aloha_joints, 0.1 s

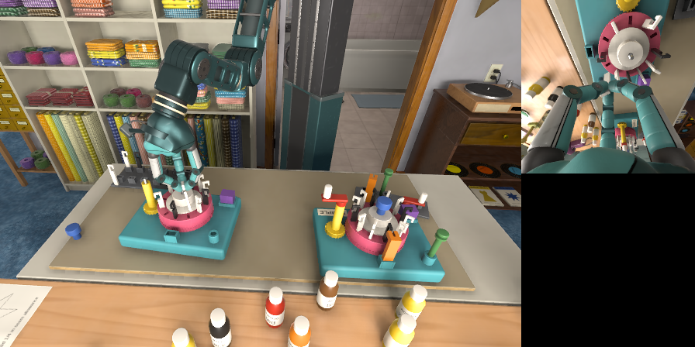R joints -41 32 82 -12 -77 -156, 486 339 185, -4 6 -100, -95 -30 2, 1, tips 0 -8 152, 7 4 152, -9 5 152. Torso joints 839. Base. Camera 570 830 559, -39 -70 -59, -87 49 0
[-0.720, 0.554, 1.437, -0.216, -1.347, -2.720, 0.01, 0.000, -0.008, 0.152, 0.007, 0.004, 0.152, -0.009, 0.005, 0.152, 0.839, 0.000, 0.000, 0.000]

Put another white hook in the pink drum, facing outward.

[-0.736, 0.536, 1.413, -0.242, -1.285, -2.781, 0.00, 0.000, 0.000, 0.148, -0.003, -0.001, 0.146, 0.001, -0.001, 0.146, 0.839, 0.000, 0.000, 0.000]
